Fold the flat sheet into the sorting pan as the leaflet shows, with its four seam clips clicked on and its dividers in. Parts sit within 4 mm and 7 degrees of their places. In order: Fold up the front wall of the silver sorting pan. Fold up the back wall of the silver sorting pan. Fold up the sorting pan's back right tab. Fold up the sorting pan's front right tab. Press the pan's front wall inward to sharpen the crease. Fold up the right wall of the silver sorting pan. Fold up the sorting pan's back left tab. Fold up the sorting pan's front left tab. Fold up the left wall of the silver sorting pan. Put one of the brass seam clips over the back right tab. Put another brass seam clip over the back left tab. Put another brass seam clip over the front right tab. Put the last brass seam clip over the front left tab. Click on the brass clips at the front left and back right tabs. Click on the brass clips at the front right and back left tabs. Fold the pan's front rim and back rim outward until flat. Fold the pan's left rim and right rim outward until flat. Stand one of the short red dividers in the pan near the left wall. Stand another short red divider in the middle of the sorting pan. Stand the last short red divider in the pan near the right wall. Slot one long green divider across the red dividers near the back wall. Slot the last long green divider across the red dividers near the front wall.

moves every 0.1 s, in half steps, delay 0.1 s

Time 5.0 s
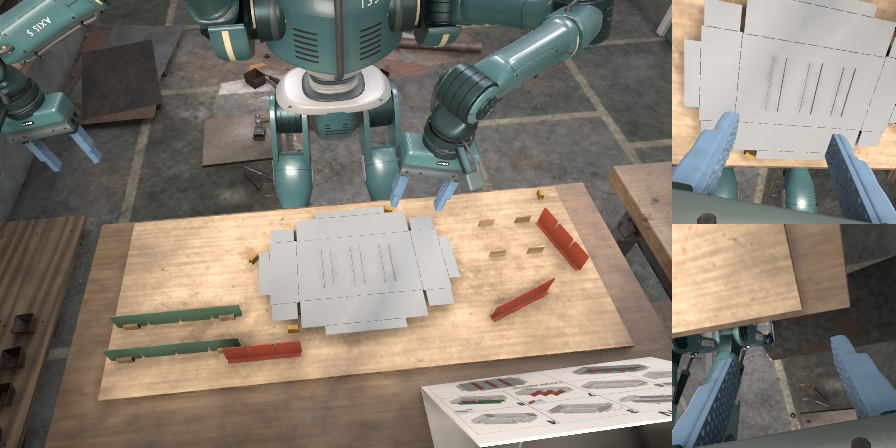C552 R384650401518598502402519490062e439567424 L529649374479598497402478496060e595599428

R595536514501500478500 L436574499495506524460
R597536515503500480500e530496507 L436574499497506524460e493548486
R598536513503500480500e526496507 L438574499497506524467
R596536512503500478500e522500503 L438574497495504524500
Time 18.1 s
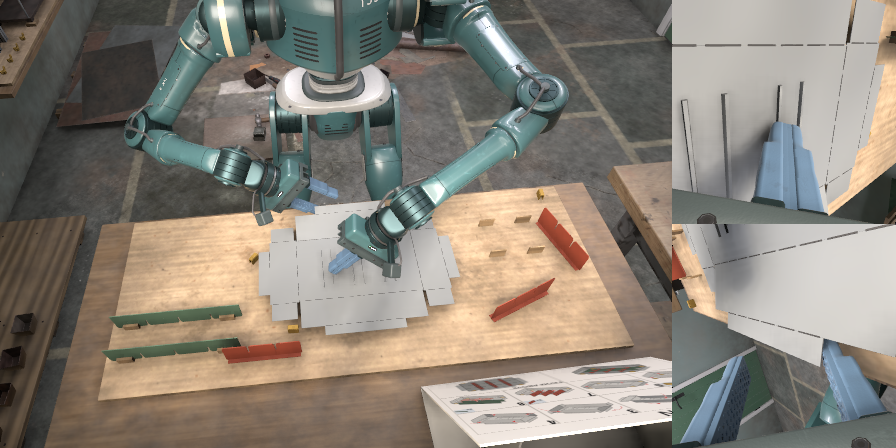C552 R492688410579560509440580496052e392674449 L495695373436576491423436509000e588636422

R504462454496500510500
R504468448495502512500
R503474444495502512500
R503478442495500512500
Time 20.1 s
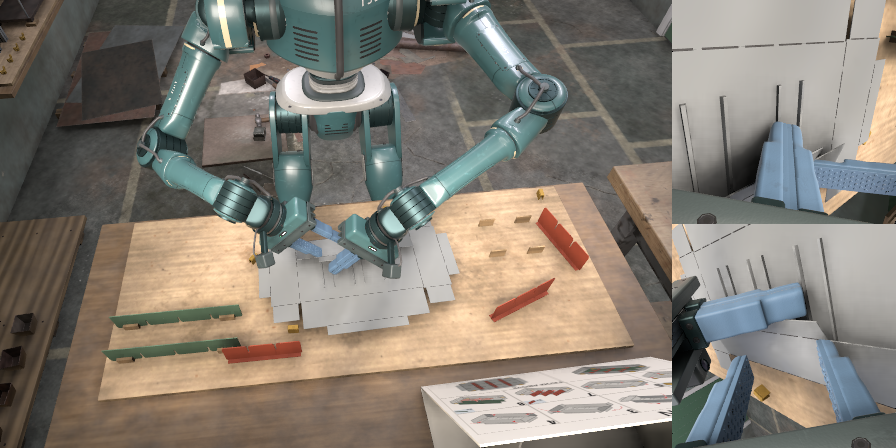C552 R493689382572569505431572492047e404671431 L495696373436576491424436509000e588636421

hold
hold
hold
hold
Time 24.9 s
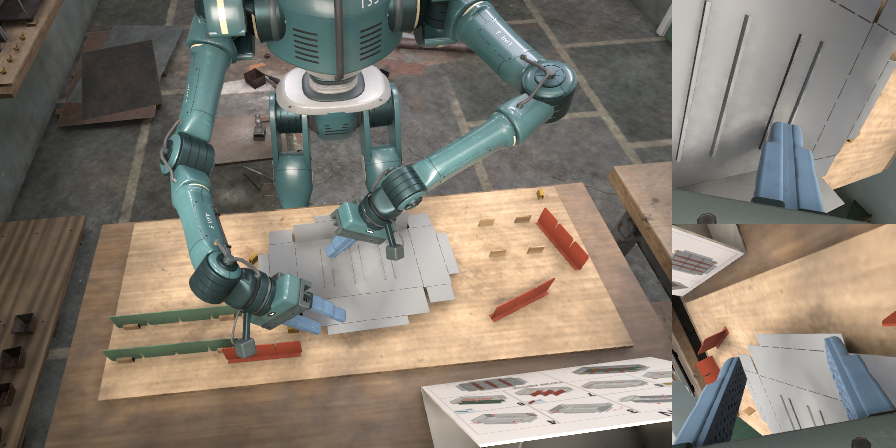C552 R494684339577564497436577503058e427656410 L493694381440579492423440478000e589629421

R500502500 L500522500
L502520502
L504526502500500500500
L504534502
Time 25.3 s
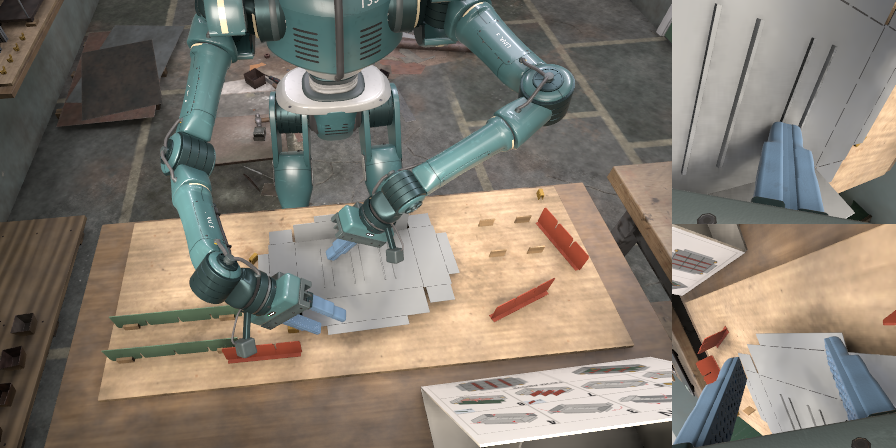C552 R494684339577564497436577503058e427656410 L493696381439579491424439479000e589630421

L506540502
L508548502
L508556504
hold
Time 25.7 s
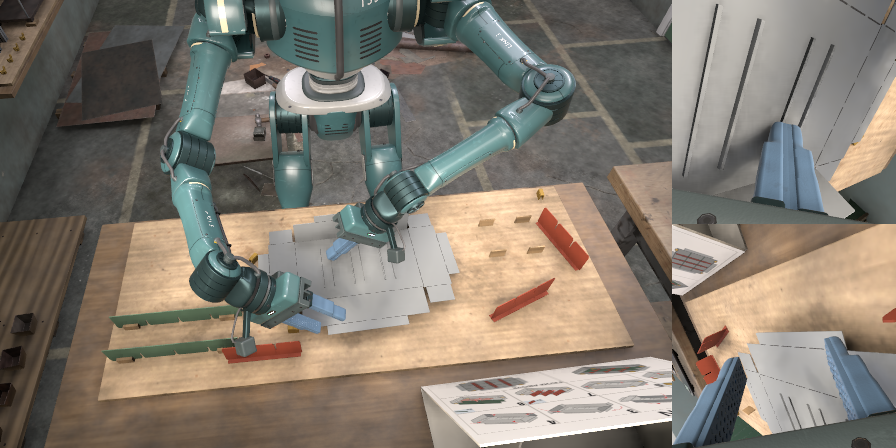C552 R494684339577564496436577503058e427656411 L493696381437577489426436480000e590631422

L508558504
hold
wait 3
R498508492
hold
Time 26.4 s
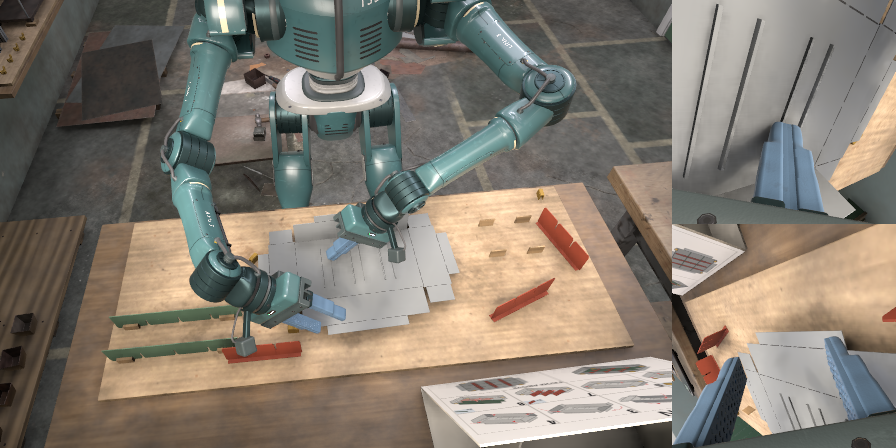C552 R494684339577564496436577503058e427656410 L493696381436576489426436481000e591632422

hold
hold
R502526494 L508556502
R506546494
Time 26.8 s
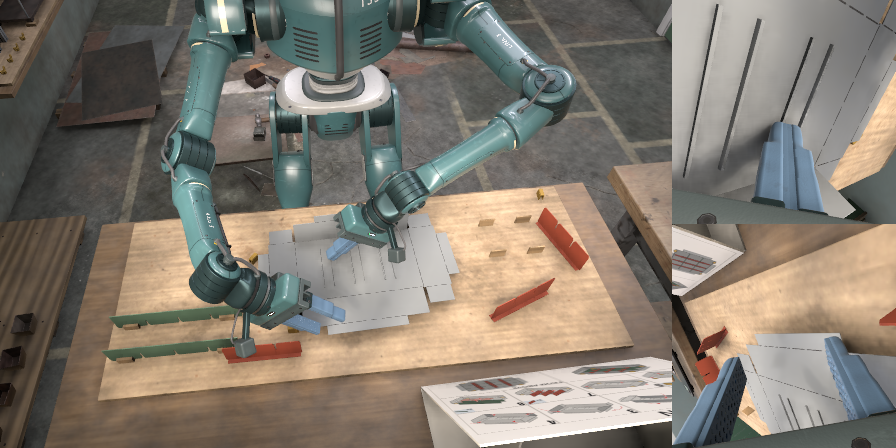C552 R494685339577564496436577503058e427656410 L493696381436576489426436481000e591632422

R506556496
R508552496
R516536497
R526514497
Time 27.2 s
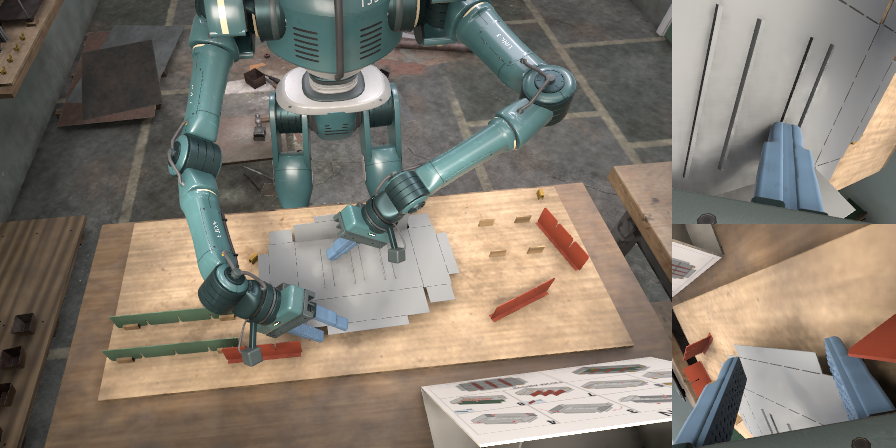C552 R496695339577564496436577503058e431659411 L493696381436576489426436481000e591632422

R524494499
R514480501500502500496
R506468506
R501458514502498498493e484504505
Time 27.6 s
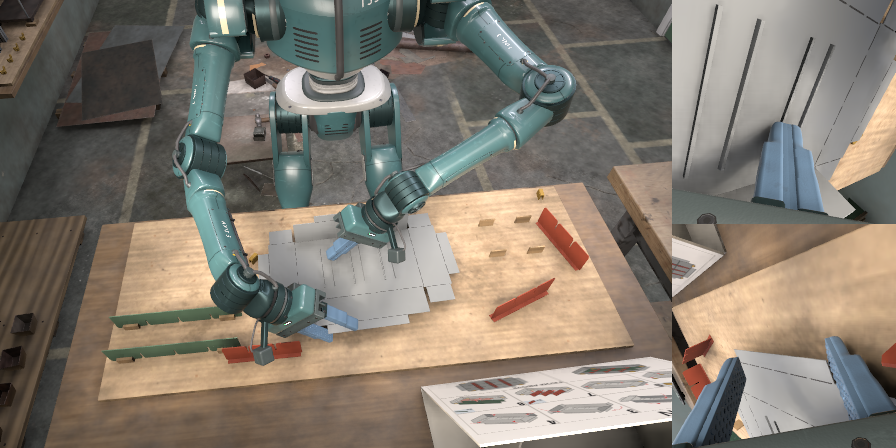C552 R499693340576565495435576503056e430659411 L493696381436577490426436480000e591632422

R501456524502492500500
R500458534502488504500 L508556502
R500464542504486506500
R500470548504484504500
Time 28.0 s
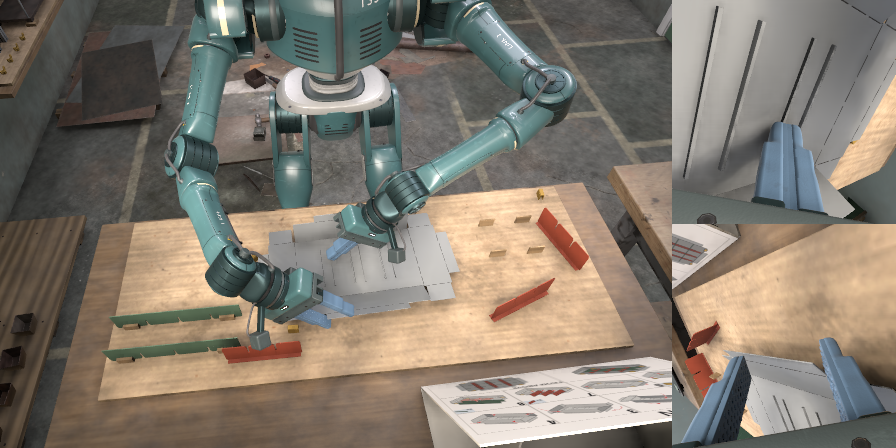C552 R498686344575567498433575500051e427659412 L493696381436576490426436480000e591631422

R500478552506482504500
R497484554506484506500
R495486554504488504500
R494488552
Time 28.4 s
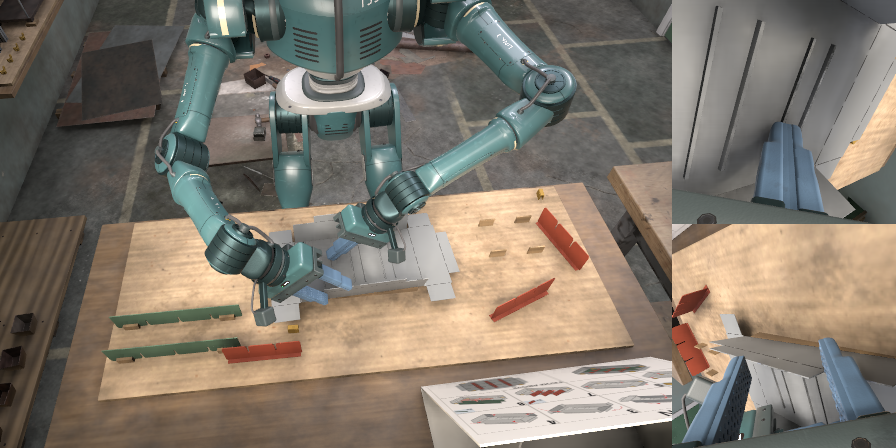C552 R497681353571570505430571492051e422659413 L493696381436576490426436481000e591632422

R494500548
R492516544506498500500
R492532538
R493544530
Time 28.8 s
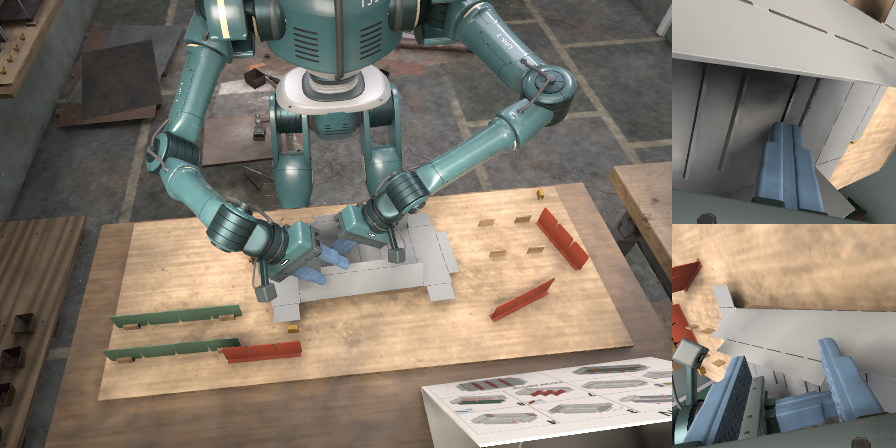C552 R496680362571570506430571490050e416662417 L493696381436576490426436481000e591632422

R493554522
R495560514
R496562506
R498556500
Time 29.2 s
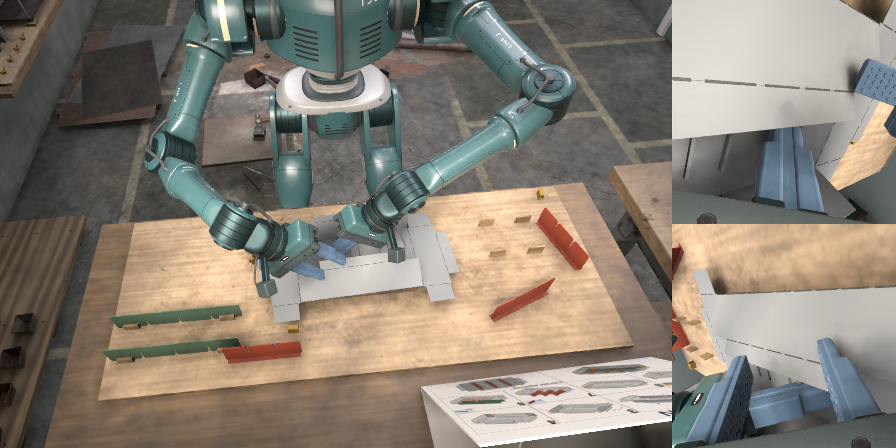C552 R495688368571570508430571491048e413667422 L493696381436576489426436481000e590632422

R498542496
R498530494
hold
hold
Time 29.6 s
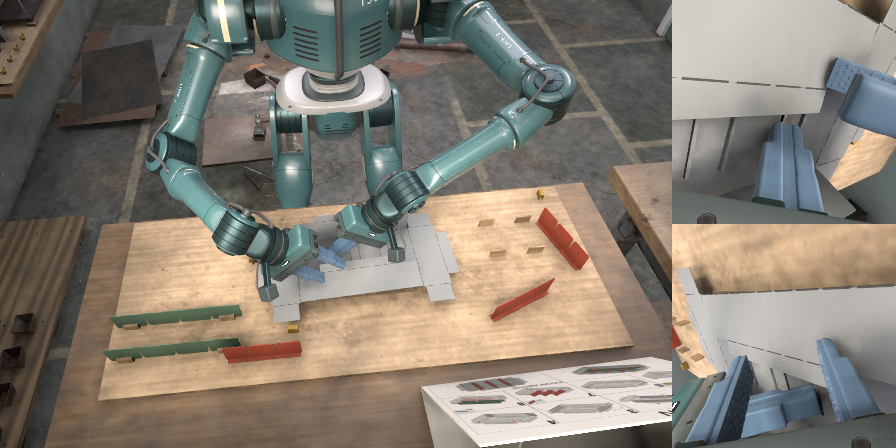C552 R495691369571570509431571491047e413667423 L493696381436576489426436481000e590632422

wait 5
R498524492e508510506
R496504490
R493480484
R485456475
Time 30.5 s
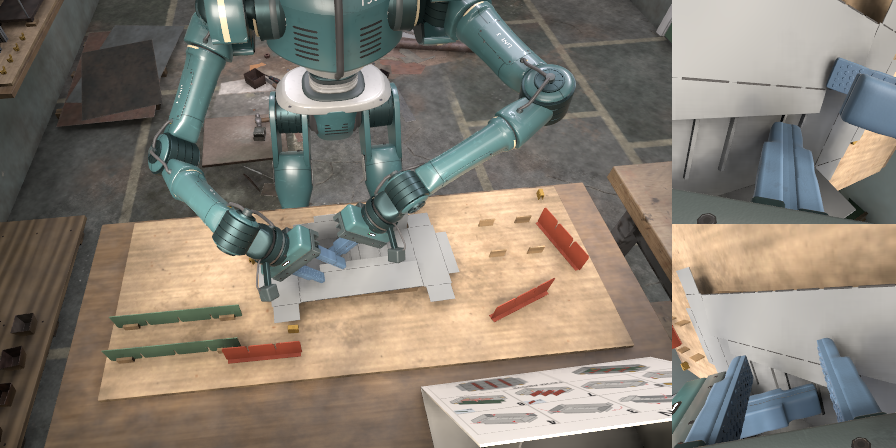C552 R495690368570570509430571491049e414667422 L493696381436576489426436481000e591632422

R479442471
R477448469
R477462469
R485482477
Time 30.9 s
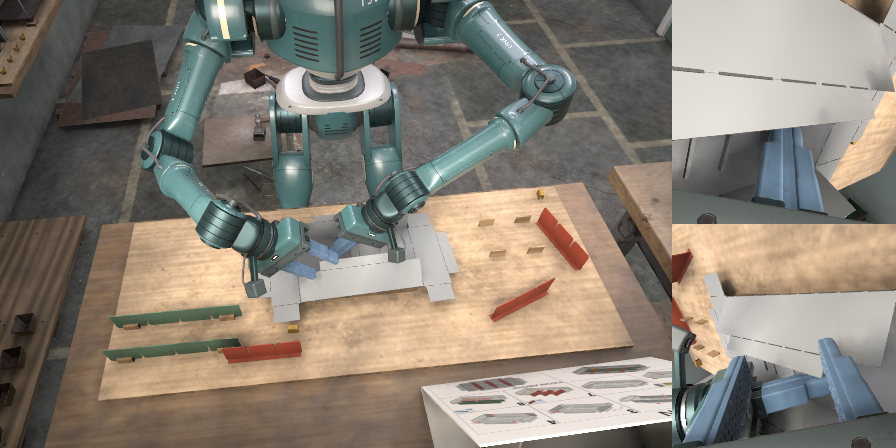C552 R490678363570571508430571491050e413660417 L493696381436577489426436481000e590631422

hold
hold
hold
hold
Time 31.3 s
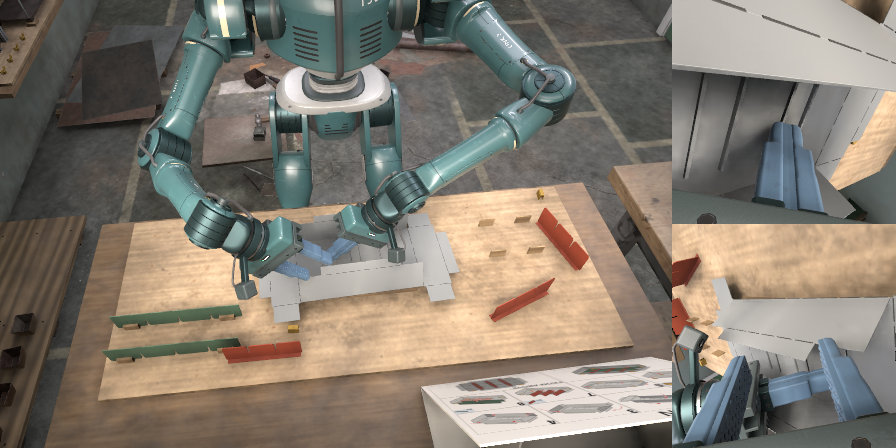C552 R489676362570571508430571491050e413660417 L493696381436577489426436481000e590631422

hold
R500506496
hold
hold
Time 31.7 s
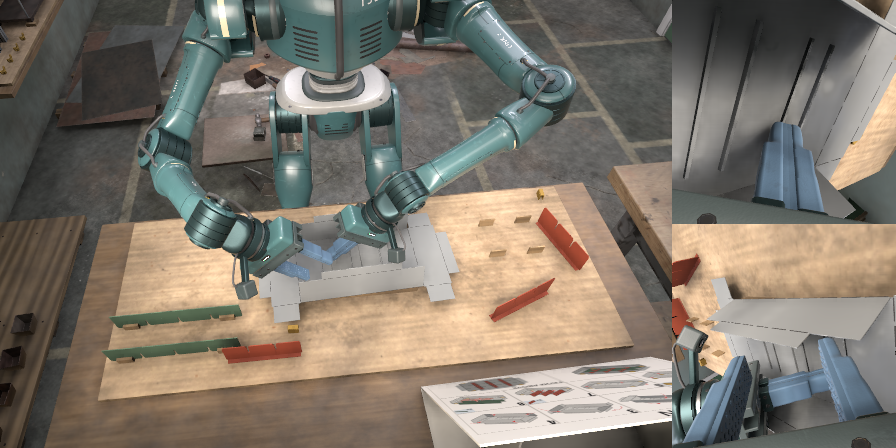C552 R489676362570571508430571491050e413660417 L493696381436577489426436481000e590631422

hold
hold
hold
hold
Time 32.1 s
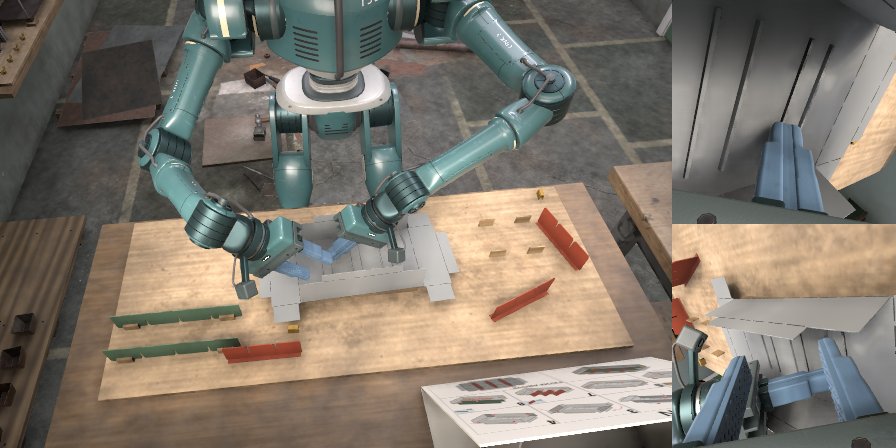C552 R489676362570571508430571491050e413660417 L493696381436577490426436481000e590631422

hold
hold
hold
hold
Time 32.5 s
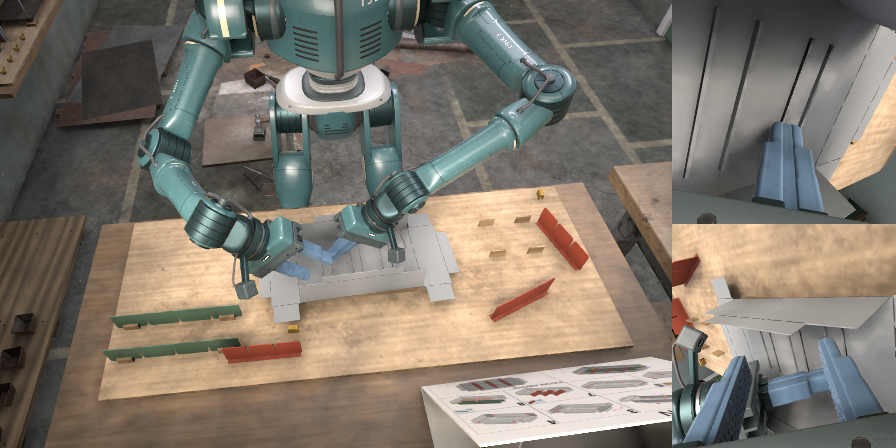C552 R489676362570571508430571491050e413660417 L493696381436577490426436481000e590631422

hold
hold
hold
R481506479502500504494
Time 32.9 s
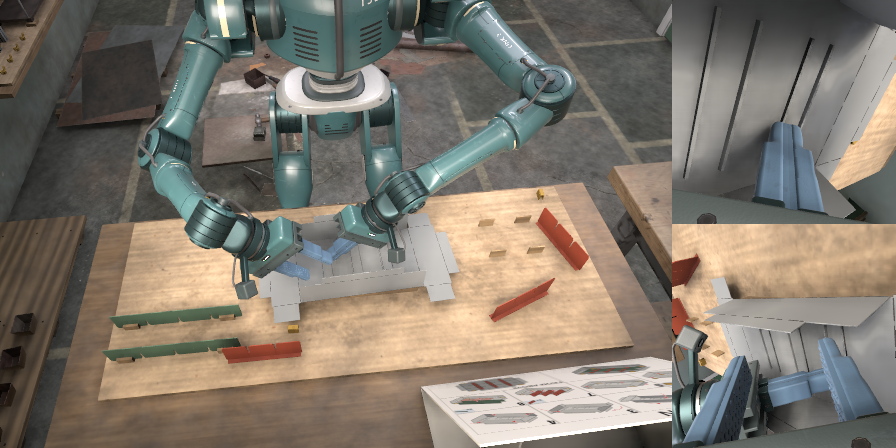C552 R489676362570571508430571491050e413660417 L493696381436577490426436481000e590631422

R462508464500500510500
R446512449499500516500
R437520443499500520500
R441540445499500516500
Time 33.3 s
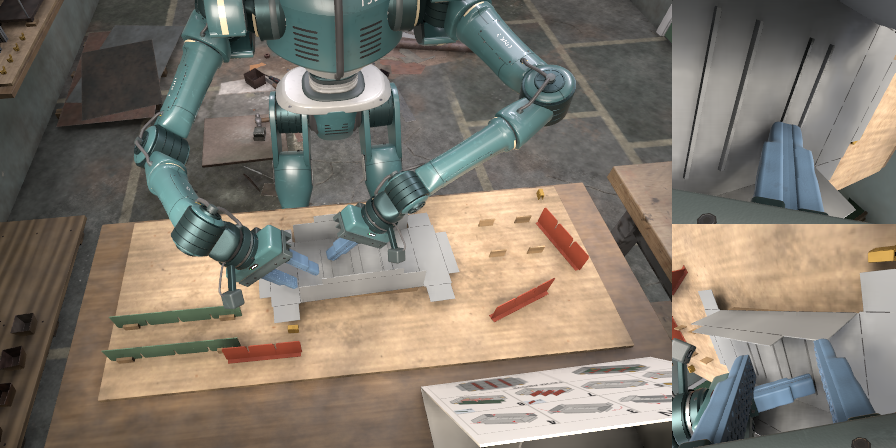C552 R480677354564576508424564491044e413653413 L493696381436577489426436481000e590631422

R452560456499500512500 L508550502
R467560468500500508500 L504530502
R481546477 L500504500
R491526488 L500474500
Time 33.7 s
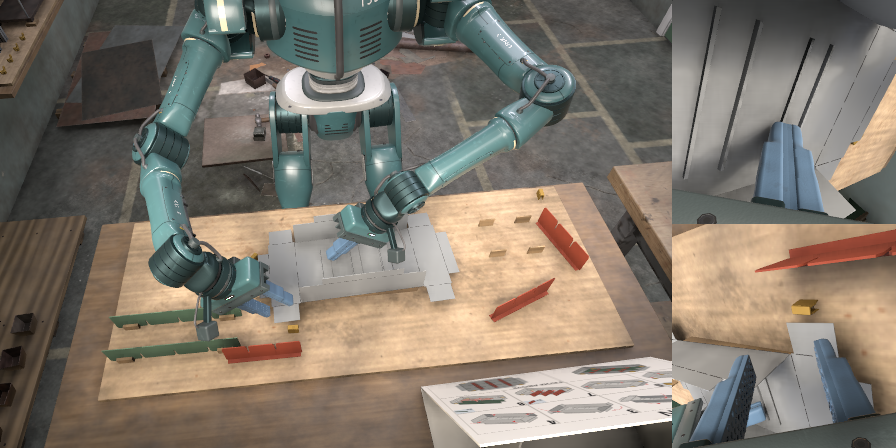C552 R471687347558581508419558490044e415652412 L493696381437577490425437480000e590631422

R496506498498500502500 L498450500502500494540
R500500502 L494460496501504484540
L492488490503506472540e451456474
L491504486504506466540
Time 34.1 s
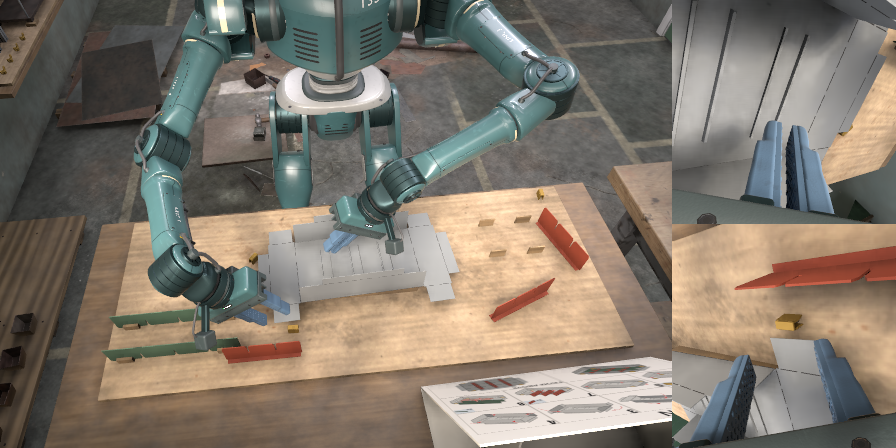C552 R469690346557582507419557490044e415653412 L493688381445584493419445480015e585622418

L491508488502506464540
L493508488502506464540
L493508488502506464540
L493508488502506464540
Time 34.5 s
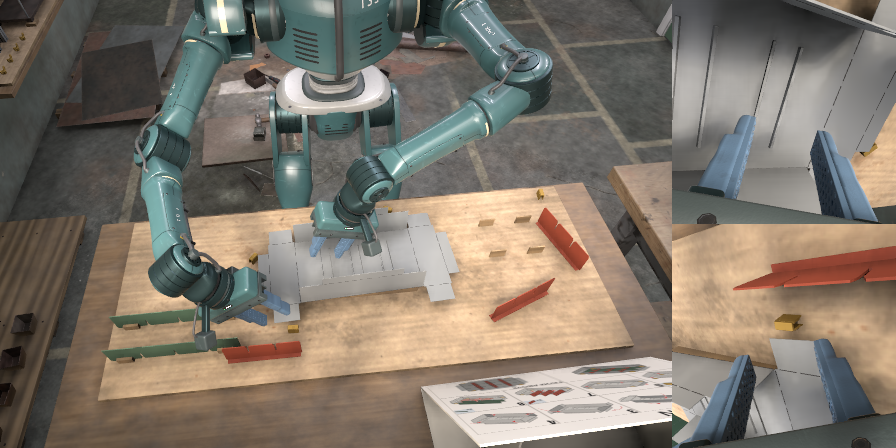C552 R469690346557582507419557490044e415653412 L491689378466594496408466482046e573617415

L493508488502506466540
L493512488502506468540
L492520490501506472537
L494526496501504484500
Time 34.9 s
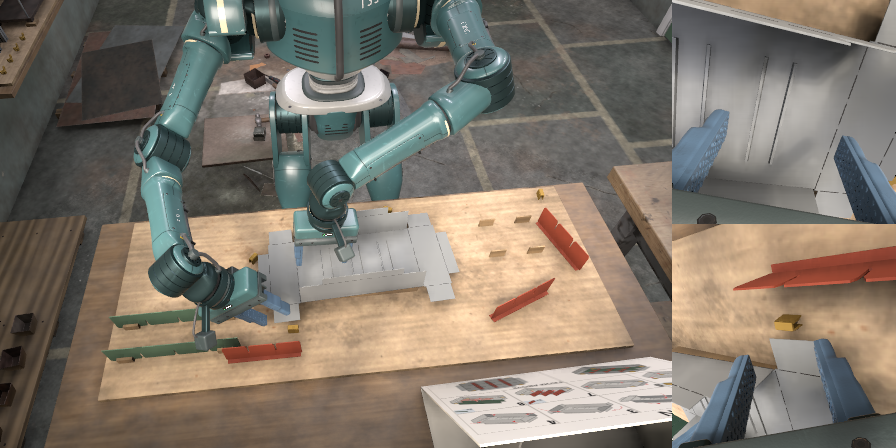C552 R469690345557582507419557490044e415653412 L489692375495600499401494487087e552616412

L500530500
L502526500
L500522500
L502524500
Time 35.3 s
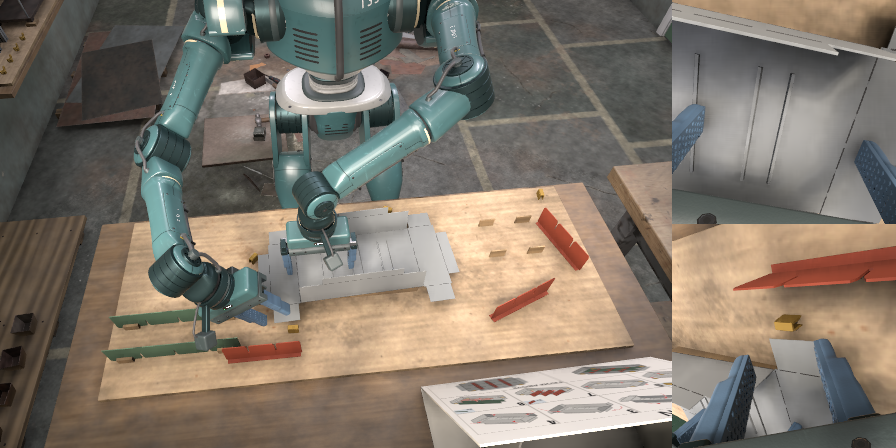C552 R469690346557582507419557490044e415653412 L489696375499600499401499488110e550618412

L502532502
L504538504
L504544506
hold
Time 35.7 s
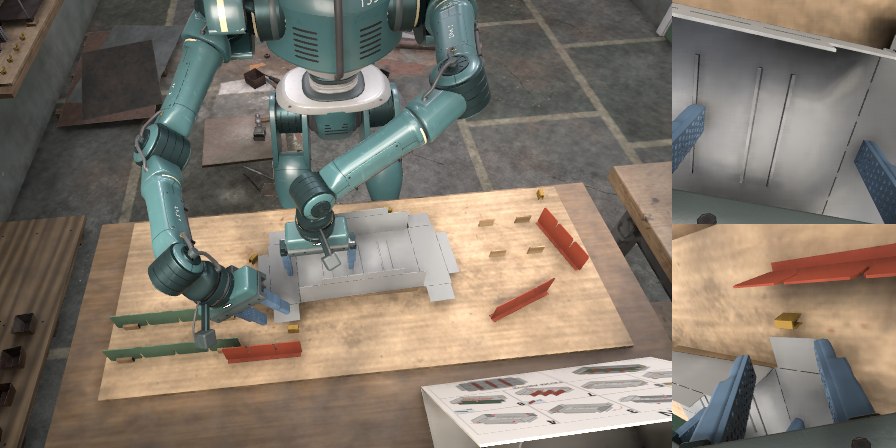C552 R469690346557582507419557490044e415653412 L489697375502600498401501488110e549618412

L504544506
hold
hold
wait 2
R500498498
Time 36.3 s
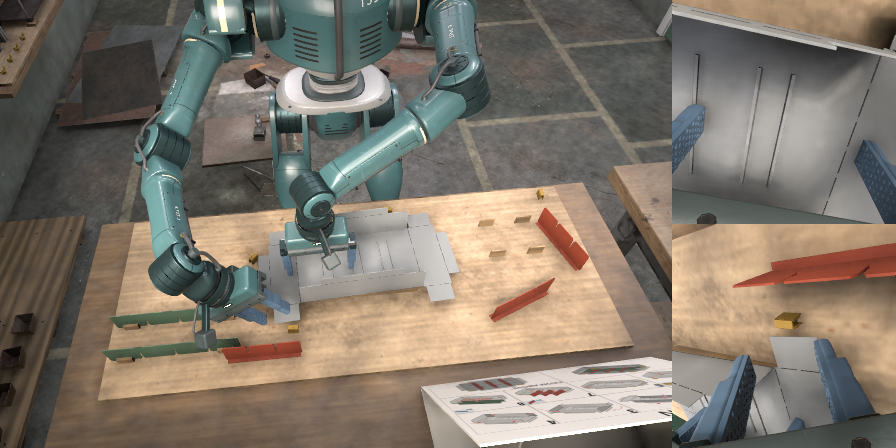C552 R469690346557582507419557490044e415653412 L489697375502600498401501488110e549618412

hold
hold
hold
R502524496
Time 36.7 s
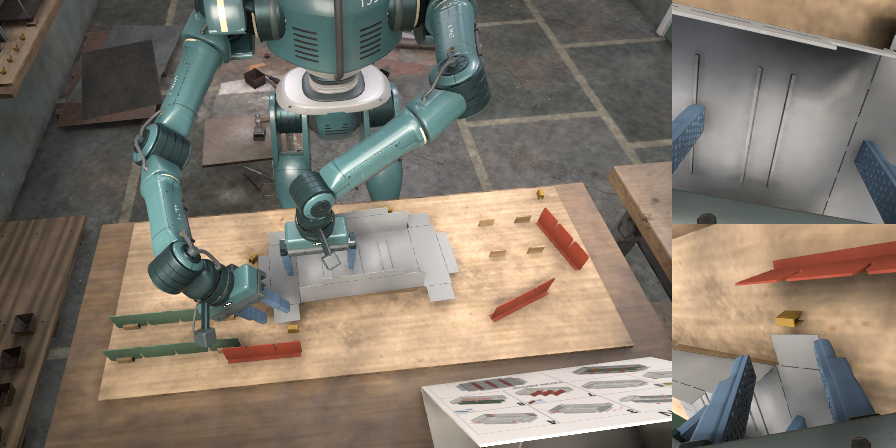C552 R469689346557582507419557489044e415653412 L489697375502600498401501488110e549618412

R506542494
R512544497
R516534497
R518514499500498500500
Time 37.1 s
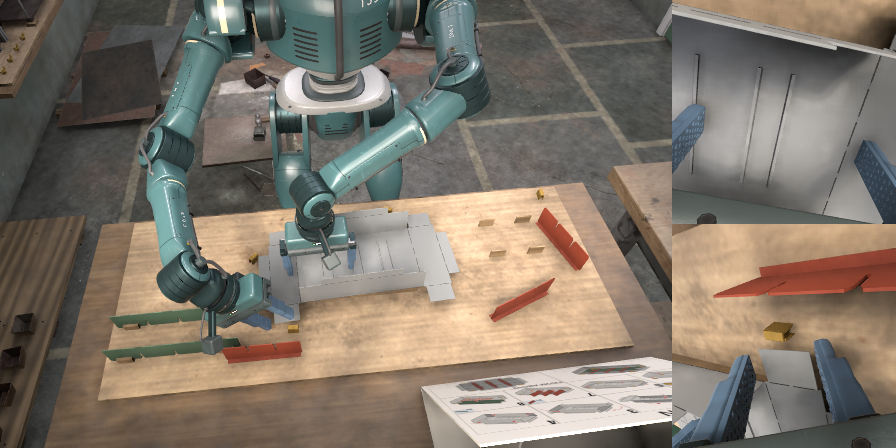C552 R472697346557582507419558490044e417655413 L489697375502600498401502488110e549618412

R516494499500498500482
R506478500
R502470506
R503468518
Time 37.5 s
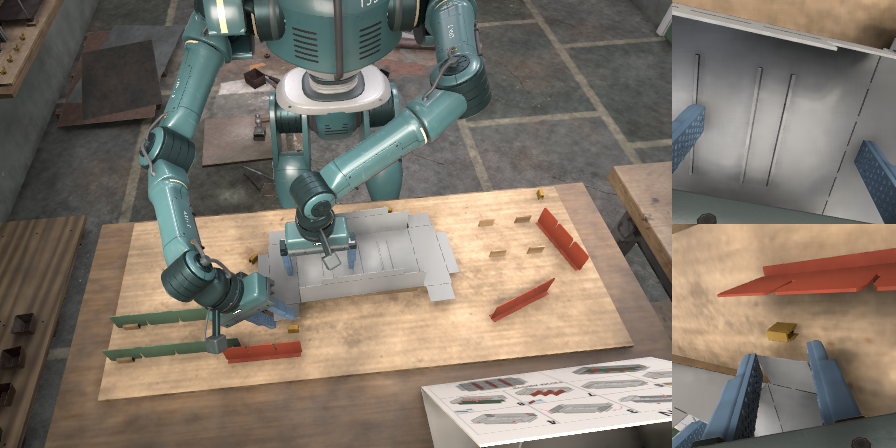C552 R471695346556583507418556489029e417655412 L489697375501600498401501488110e549618412

R503474528 L504546506
R502486536e475518521
R504494540504500498500
R506498542
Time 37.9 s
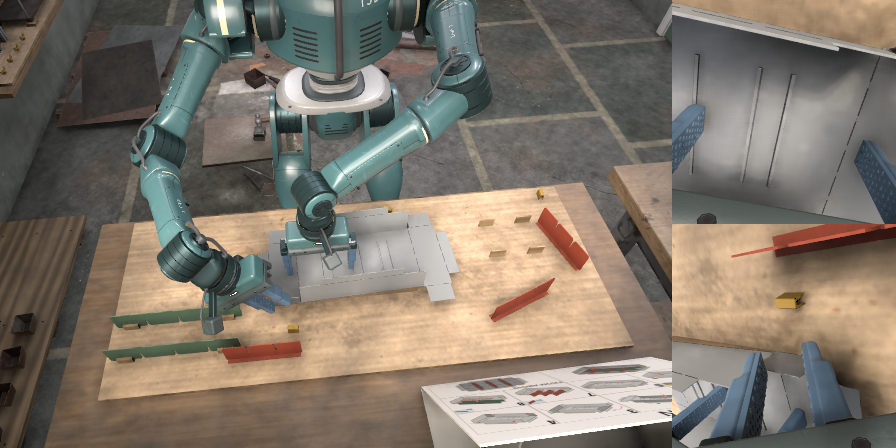C552 R471690353557582506419557488026e410657417 L489697375501600498401501488110e550618412

R502504540
R500512532
R501522526
R501532516
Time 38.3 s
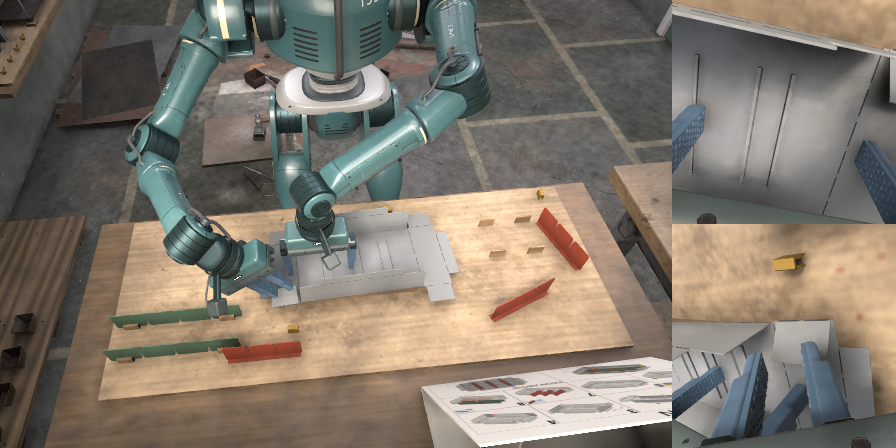C552 R471691360557582506419557488026e406659420 L489697375502600498401501488110e549618412

R502536506
R502526500
hold
R500508496
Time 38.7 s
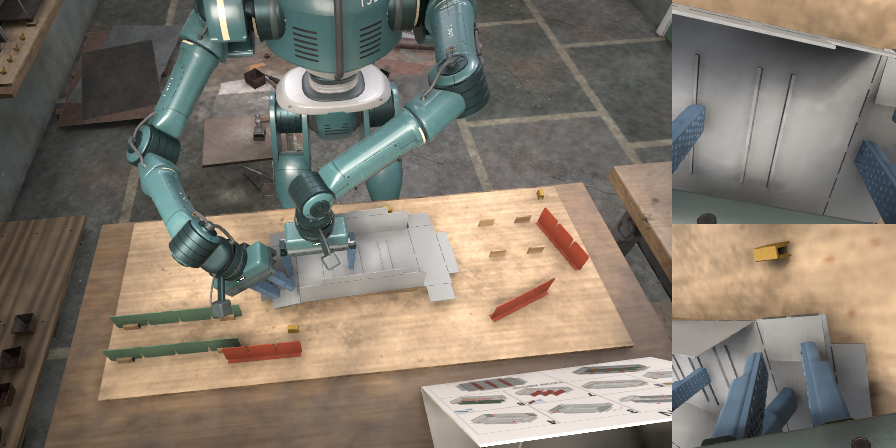C552 R472696362557582507419557489026e406662422 L489697375502600498401502488110e549618412

R500504496
R496484492
R491460488500500500518
R476446489
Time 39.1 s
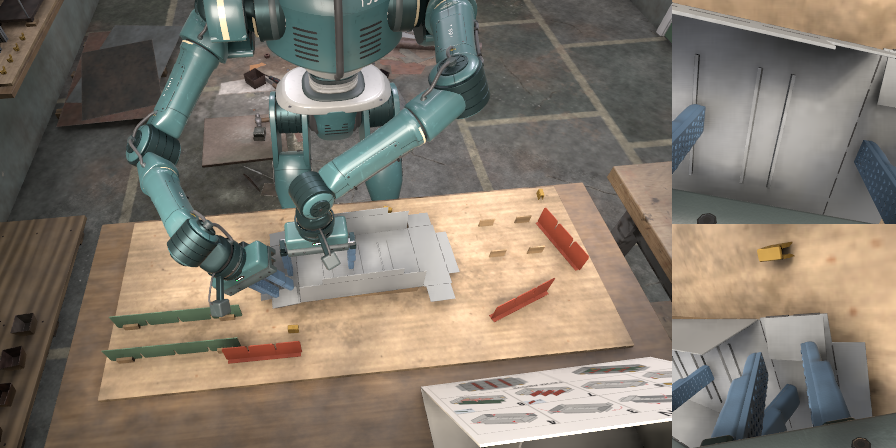C552 R471691361557582508419557489031e405660421 L489697375502600498401502488110e549618412

R462446498
R447458522
R438474545
R447488568
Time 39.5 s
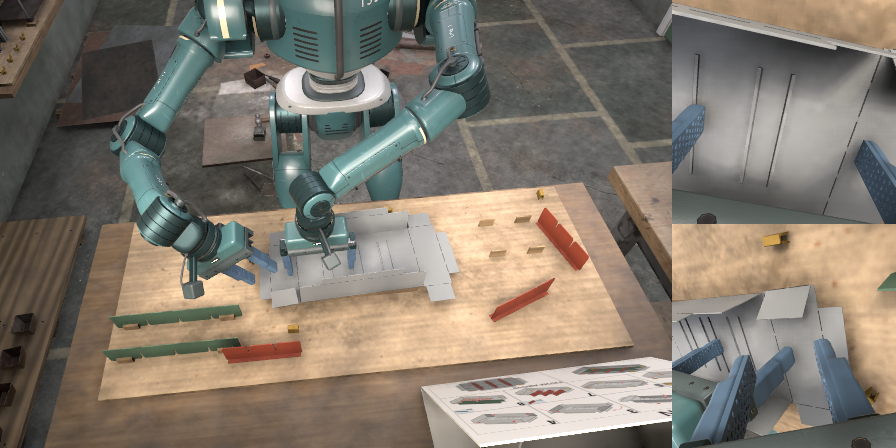C552 R460681366557582507419557489044e395656425 L489697375502600498401502488110e549618412

R466496584
R482504593e441506569
R494512594
R514528585
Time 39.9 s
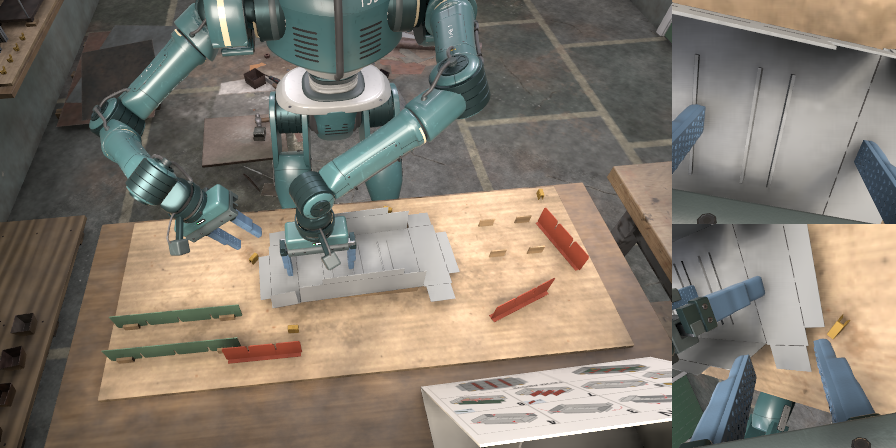C552 R455681386557582507419557489044e382657440 L489697375502600498401502488110e549618412

R533538570502500498500
R538540548
R535532526
R522520509
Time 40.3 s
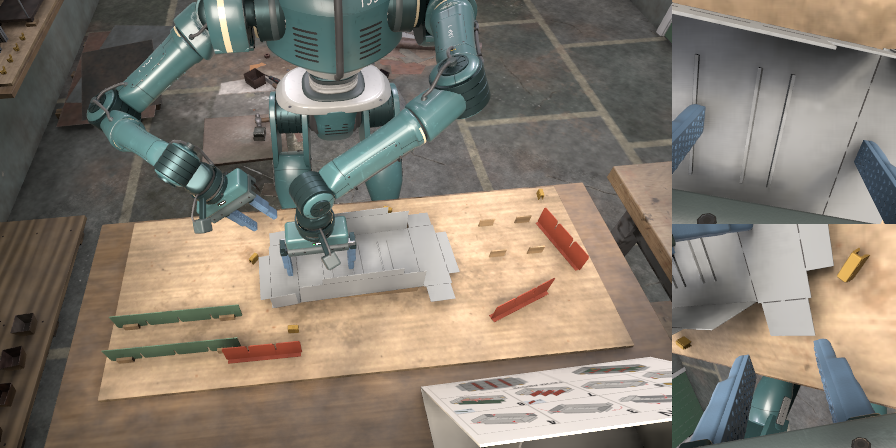C552 R461688397557582507419558489044e380658446 L489697375502600498401502488110e549618412

R508508500
hold
hold
hold
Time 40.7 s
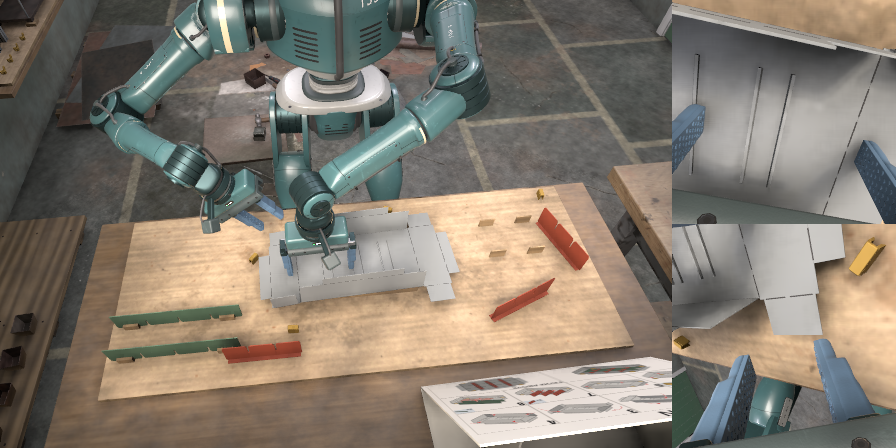C552 R463689398557582507419558489044e380660446 L489697375502600498401502488110e549618412

hold
hold
hold
hold
